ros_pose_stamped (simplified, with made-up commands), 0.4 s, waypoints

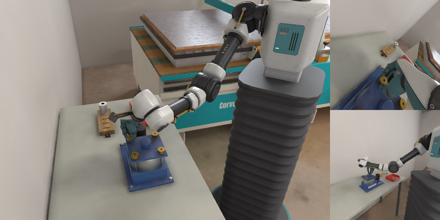R 514 -418 144, 0 0 -100, -44 -90 0, 17, tips 13 31 123, 24 63 125, 7 64 125, -10 43 55, -22 42 51. Base. Camera 1114 103 754, -72 -44 -53, -52 86 -1
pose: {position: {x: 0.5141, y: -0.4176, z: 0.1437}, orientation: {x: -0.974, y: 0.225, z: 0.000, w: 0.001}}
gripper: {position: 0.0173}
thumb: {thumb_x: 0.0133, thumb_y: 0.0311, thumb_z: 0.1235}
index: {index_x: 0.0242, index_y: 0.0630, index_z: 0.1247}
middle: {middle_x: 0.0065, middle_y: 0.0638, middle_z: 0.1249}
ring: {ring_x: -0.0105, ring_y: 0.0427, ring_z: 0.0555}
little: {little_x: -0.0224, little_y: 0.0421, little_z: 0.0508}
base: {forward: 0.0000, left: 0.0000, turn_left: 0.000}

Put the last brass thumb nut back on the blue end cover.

pose: {position: {x: 0.5134, y: -0.4183, z: 0.1428}, orientation: {x: -1.000, y: -0.018, z: 0.001, w: 0.002}}
gripper: {position: 0.0272}
thumb: {thumb_x: 0.0131, thumb_y: 0.0267, thumb_z: 0.1236}
index: {index_x: 0.0243, index_y: 0.0675, index_z: 0.1247}
middle: {middle_x: 0.0066, middle_y: 0.0689, middle_z: 0.1250}
ring: {ring_x: -0.0107, ring_y: 0.0429, ring_z: 0.0553}
little: {little_x: -0.0220, little_y: 0.0422, little_z: 0.0509}
